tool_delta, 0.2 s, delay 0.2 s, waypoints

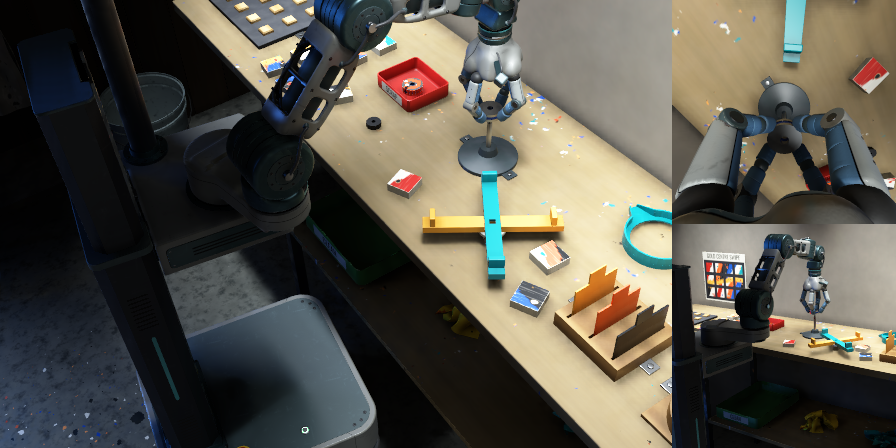R 210 1013 1279, 0 100 0, -70 0 71, 37, tips 0 -27 156, 28 0 157, 0 29 158, -28 0 157. Base. Camera 1961, -6 71 70, 100 9 0

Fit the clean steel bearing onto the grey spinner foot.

R499500526500500499486t500529483i456500470m500455468r545500468 B500500500
